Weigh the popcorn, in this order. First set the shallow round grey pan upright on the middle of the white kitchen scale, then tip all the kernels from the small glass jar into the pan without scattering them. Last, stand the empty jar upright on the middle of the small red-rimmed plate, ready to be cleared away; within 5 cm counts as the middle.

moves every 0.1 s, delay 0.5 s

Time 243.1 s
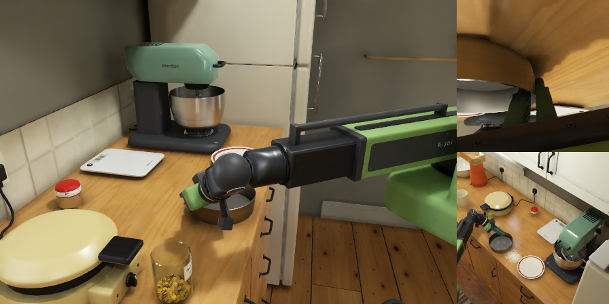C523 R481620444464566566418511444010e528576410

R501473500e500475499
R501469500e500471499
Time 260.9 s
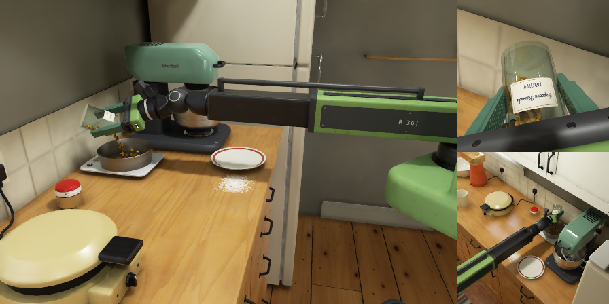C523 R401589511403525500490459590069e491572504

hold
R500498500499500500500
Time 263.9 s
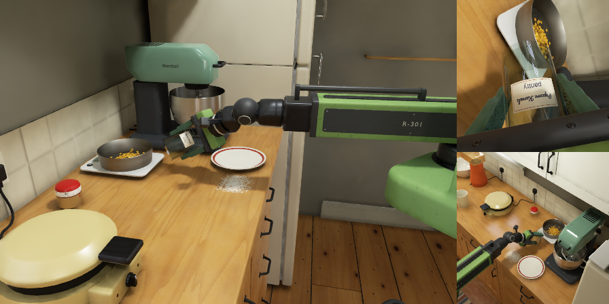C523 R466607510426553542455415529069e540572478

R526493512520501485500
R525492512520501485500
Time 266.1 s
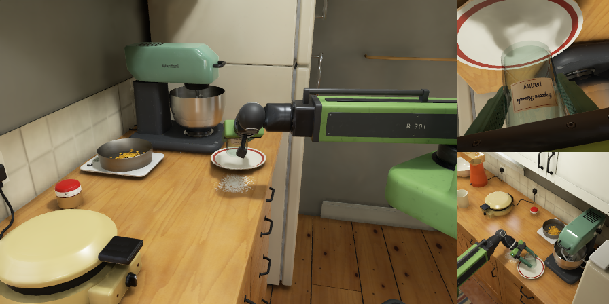C523 R509608527488554583401499486069e543572469

R500504500498500499500
R500509501495500499500
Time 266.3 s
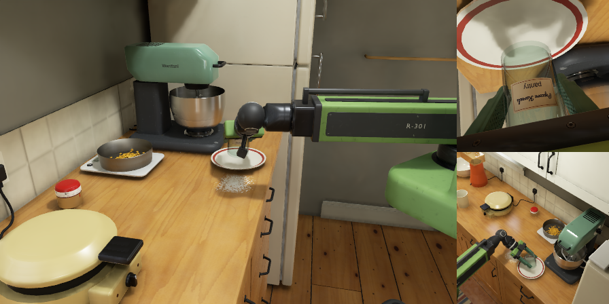C523 R510608527488554583401499486069e542572469

R500514502493500499500
R499516503492500499500
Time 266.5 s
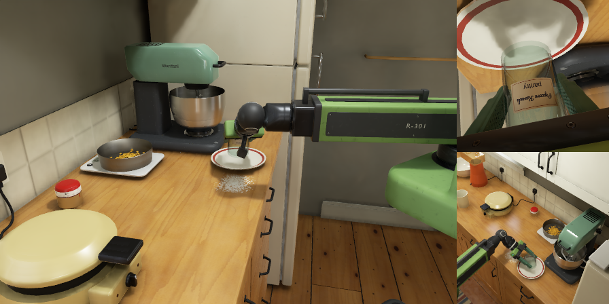C523 R510608527488555583401500486069e542572469

R499515502492500499500
R499513502493500499500
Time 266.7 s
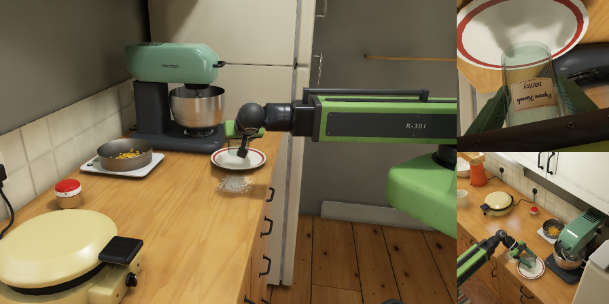C523 R510608527488555583401500486069e542572470

hold
R500505500497500500500
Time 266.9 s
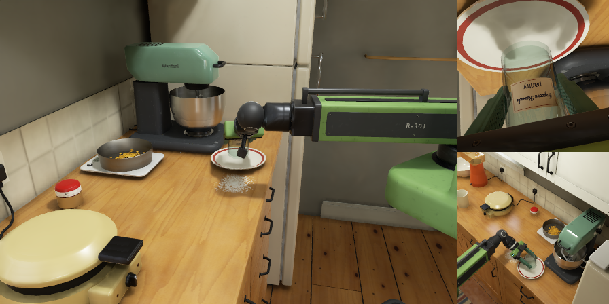C523 R510610527489558581401500487069e542572471

hold
hold
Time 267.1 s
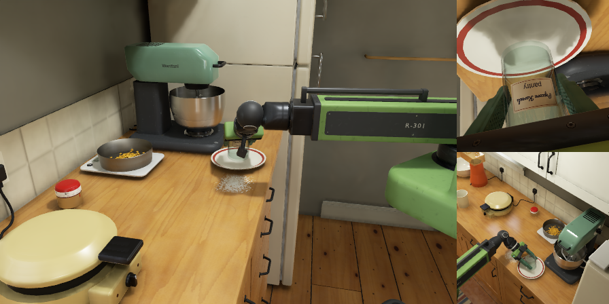C523 R510613528489562578401500487069e541572473

hold
R500501500500500500531
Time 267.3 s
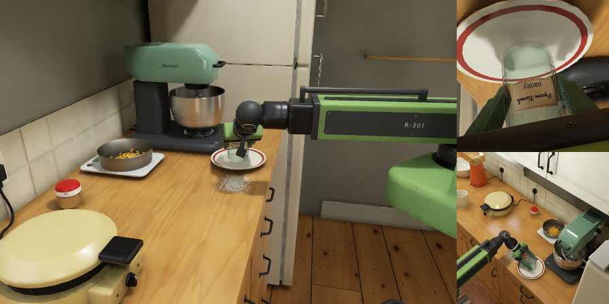C523 R509615528490564576401500487069e541572474

hold
hold
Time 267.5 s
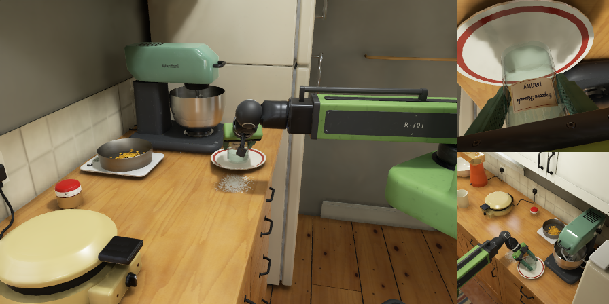C523 R509615528490565576401500487069e541571474

R501498500501500500500
R500499498
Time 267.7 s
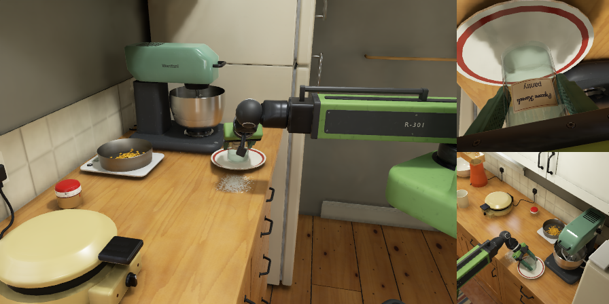C523 R509615528490565575401500487069e541571475

R501499492501500500500
R502498483
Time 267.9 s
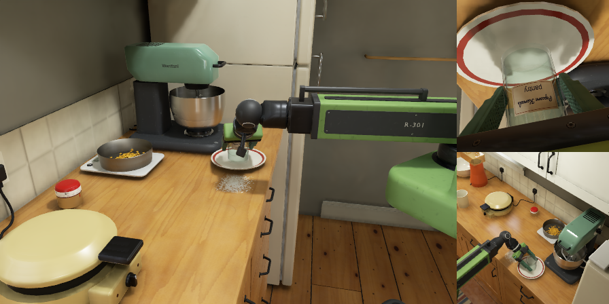C523 R509616528490566575401500487092e541572475

R504497470502500500500
R505495459503500500500
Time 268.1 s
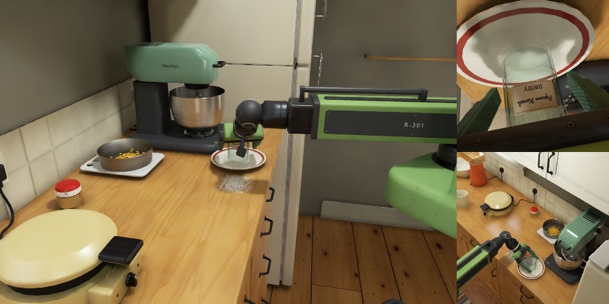C523 R510615528489565575401500487100e541572475

R507492451505500500500
R507490447506500501500
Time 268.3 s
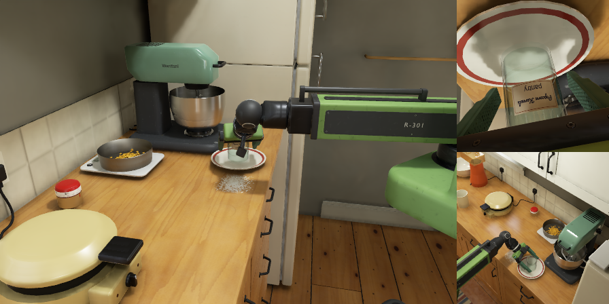C523 R509615527490565575401500487100e541572474

R506489450506500501500
R506489457506500501500
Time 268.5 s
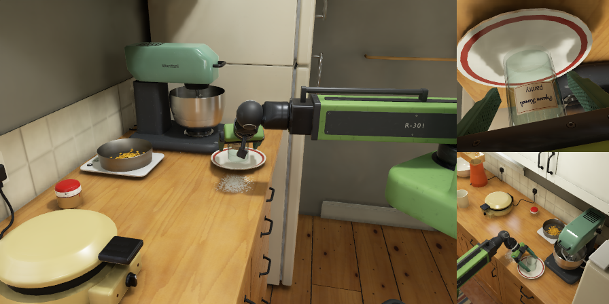C523 R510615525490565576401500487100e542572473

R504490467505500501500
R503493476504500500500
